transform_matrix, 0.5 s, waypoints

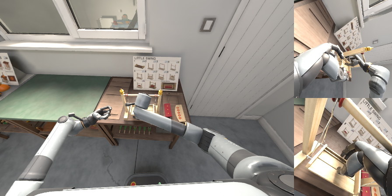R 570 14 844, 3 0 -100, 100 -5 3, 37, tips 18 22 123, 26 76 124, 6 75 124, -13 40 64. L 483 211 902, -7 -98 16, -93 12 34, 17, tips 17 -23 107, 26 -69 109, 6 -44 74, -13 -41 66. Base. Camera 129 -3 1418, 67 -3 -74, -4 -100 0
right matrix: 0.054 0.998 0.027 0.570 0.999 -0.054 0.000 0.014 0.002 0.027 -1.000 0.844; gripper: 0.037; thumb: 0.018 0.022 0.123; index: 0.026 0.076 0.124; middle: 0.006 0.075 0.124; ring: -0.013 0.040 0.064
left matrix: 0.357 -0.932 -0.070 0.483 0.124 0.122 -0.985 0.211 0.926 0.343 0.159 0.902; gripper: 0.017; thumb: 0.017 -0.023 0.107; index: 0.026 -0.069 0.109; middle: 0.006 -0.044 0.074; ring: -0.013 -0.041 0.066
base: 0.000 0.000 0.000

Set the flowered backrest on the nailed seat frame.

right matrix: 0.054 0.998 0.028 0.572 0.999 -0.054 0.001 0.014 0.002 0.028 -1.000 0.845; gripper: 0.039; thumb: 0.017 0.019 0.123; index: 0.026 0.075 0.125; ring: -0.013 0.040 0.067
left matrix: 0.356 -0.932 -0.069 0.483 0.123 0.120 -0.985 0.211 0.926 0.342 0.158 0.902
